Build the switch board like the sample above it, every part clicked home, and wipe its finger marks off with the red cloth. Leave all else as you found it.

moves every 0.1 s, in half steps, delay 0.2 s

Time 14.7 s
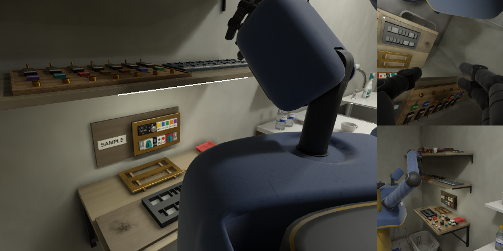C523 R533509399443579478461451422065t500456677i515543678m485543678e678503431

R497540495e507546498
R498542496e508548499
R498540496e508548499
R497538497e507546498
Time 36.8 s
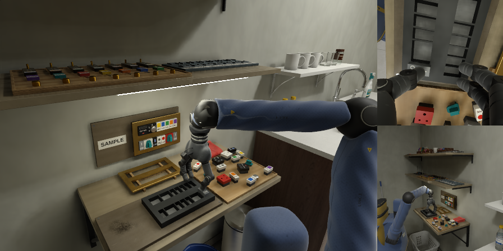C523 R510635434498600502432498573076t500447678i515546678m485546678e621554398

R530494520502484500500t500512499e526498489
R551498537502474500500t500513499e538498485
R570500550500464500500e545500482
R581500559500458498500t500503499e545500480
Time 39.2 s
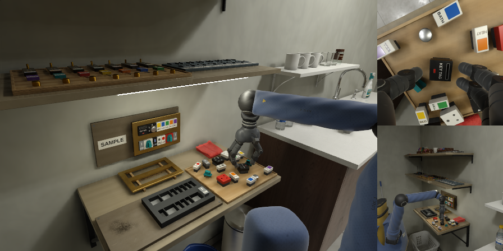C523 R567639475501600500402501481054t500461676i515538678m485538678e643554389

R500512498t500507499i500494499m500494499
Rt500501500i500499500m500499500
Rt500507499i500494499m500494499
Rt500512497i500490498m500490498
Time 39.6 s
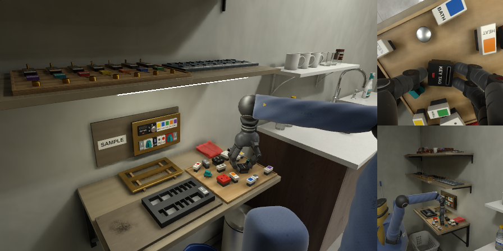C523 R567642475500600500402500481042t500467676i515532678m485532678e645556391

Rt500517495i500487497m500486497
R498498498m500487496
Rt500517495i500486497m500486496
hold
R498494498i500487497
R498480498
R495466495500502500500
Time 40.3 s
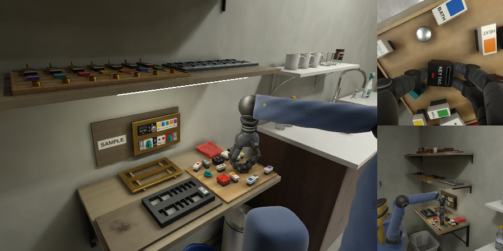C523 R567642475500600500402500481039t500469676i515530678m485530678e645556391

R484456488500506500500e474484480
R468458480500510500500
R443472462500518500500
R420488449500526500500
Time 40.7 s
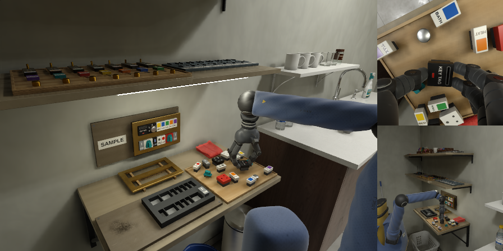C523 R565636474500600500401500484039t500469676i515530678m485530678e640553387

R405496439500532500500e477500517
R400498436500534500500e473500521
R396498433500534500500e470502524
R396498433500534502500e466504528
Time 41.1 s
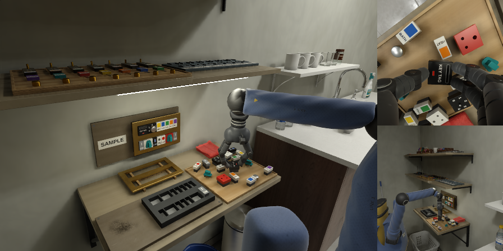C523 R548633463501600500400501504038t500469676i515530678m485530678e634552389

R398498432500534502500
R398498432500534502500e454502524
R396498433498534502500e447494505
R396498433498534502500e441494504
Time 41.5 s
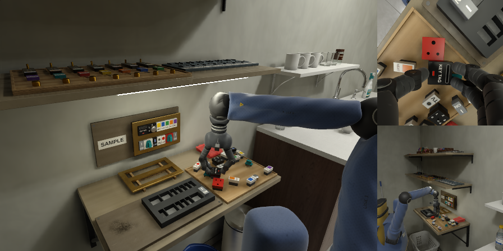C523 R527633449501600501404501529038t500469676i515530678m485530678e625552393

R396498433500534502500e441500516
R396498433500534502500e440506526
R396498433499534504500e434508525
R398498434500534502500e430510523
